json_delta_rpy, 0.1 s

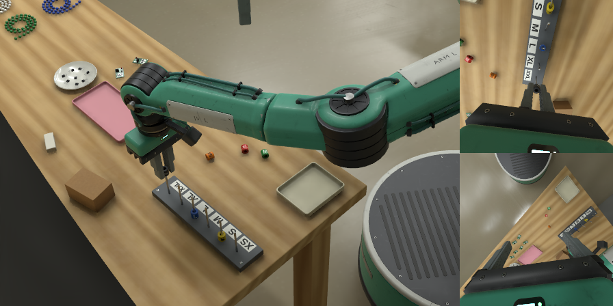R 577 27 345, 0 0 -100, 0 100 0, 110. L 759 192 91, 0 -1 -100, 79 61 -1, 14. Camera 640 1118 1104, -1 -68 -73, -99 9 -7

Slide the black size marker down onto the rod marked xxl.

{"left": {"position": {"x": 0.3, "y": -0.3, "z": -6.6}, "grip": 0.00}}
